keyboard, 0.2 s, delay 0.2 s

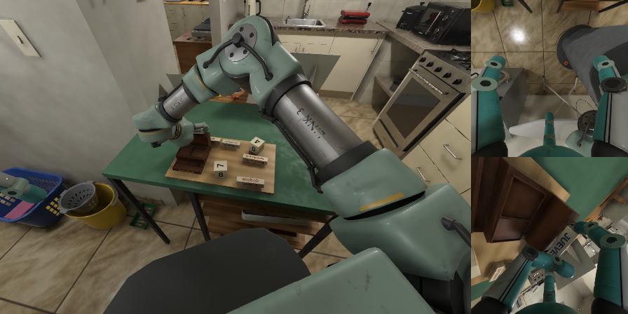R -157 425 510, 17 71 69, 6 -70 71, 70, tips 0 28 102, 46 25 146, -42 24 147. L -325 186 85, 0 100 0, 94 0 33, 142, tips 0 82 147, 71 -41 147, -71 -41 147. Base. Head -19 47. Camera 528, 0 73 68, 100 0 0

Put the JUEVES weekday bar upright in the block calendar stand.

R> f1 w2 i1 j2 x15
